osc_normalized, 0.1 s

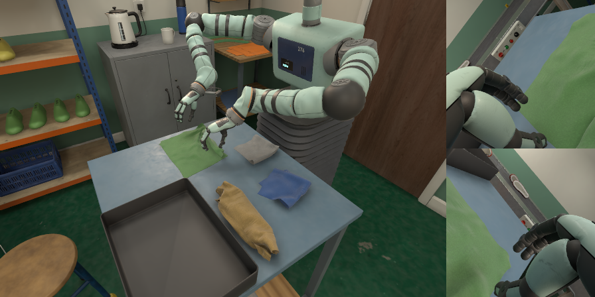R 537 -128 72, 35 13 -93, 87 31 37, 40, tips 12 13 105, 18 65 105, 3 66 105. L 527 80 67, 16 -4 -99, -96 21 -17, 40, tips 12 -13 104, 18 -65 105, 3 -66 105. Base. Camera 854 686 576, -41 -68 -60, -85 52 -1

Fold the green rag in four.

[0.007, 0.002, -0.015, -0.016, 0.075, -0.074, 0.01, 0.000, 0.000, 0.000, 0.000, 0.000, 0.000, 0.000, 0.000, 0.000, 0.010, -0.006, -0.017, 0.007, 0.032, 0.029, 0.01, 0.000, 0.000, 0.000, 0.000, 0.000, 0.000, 0.000, 0.000, 0.000, 0.000, 0.000, 0.000]
